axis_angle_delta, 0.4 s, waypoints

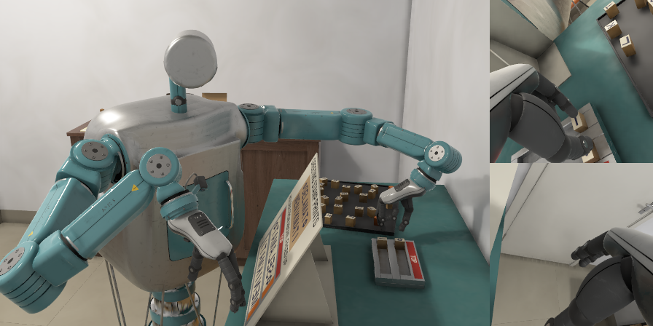R 468 -239 176, 0 0 -100, 100 0 0, 96, tips 15 -12 123, 21 106 124, 4 106 125. L 467 376 67, -1 2 -100, 76 65 0, 18, tips 15 -24 124, 15 -70 126, 6 -44 71. Base. Camera 1032 -710 650, -68 66 -32, 71 71 -3

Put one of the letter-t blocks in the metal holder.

right position: 0.0 0.0 0.0; rotation: -0.87 0.12 -0.47 0.1
left position: -8.5 0.0 0.0; rotation: 0.08 0.12 0.99 23.1; gripper: 1.8; thumb: 0.0 0.0 0.0; index: 0.0 0.0 0.0; middle: 0.0 0.0 0.2
base: 0.0 0.0 0.0
